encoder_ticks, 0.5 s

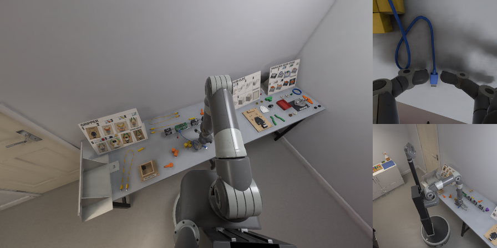R joints -7 67 -3 109 28 5 16, 491 30 18, -1 -1 -100, 75 -66 0, 19, tips 0 -22 158, 30 124 157, 0 20 160, -30 125 157. Torso joints 987. Base. Camera 11 159 1044, 56 2 -83, 4 -100 0
1969,2815,2016,3293,2371,2103,2235,19,0,-22,158,30,124,157,0,20,160,-30,125,157,987,0,0,2048

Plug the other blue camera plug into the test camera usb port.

1977,2844,2025,3274,2373,2086,2236,18,0,-22,158,30,124,158,0,19,160,-30,125,157,987,0,0,2048
